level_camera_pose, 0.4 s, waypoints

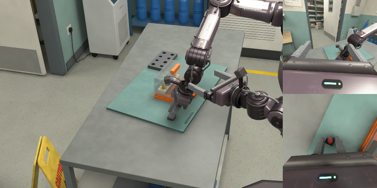R 78 1043 1291, -43 90 -1, -3 0 100, 31. L 171 712 1044, -63 7 78, 78 3 63, 110. Base. Camera 1087, -3 59 81, 100 5 0
R520761573457590499497500600031 L543678511437507578578503563110 B500500500

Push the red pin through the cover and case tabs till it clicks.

R520761573458591499497500600000 L543678511437507577578503563110
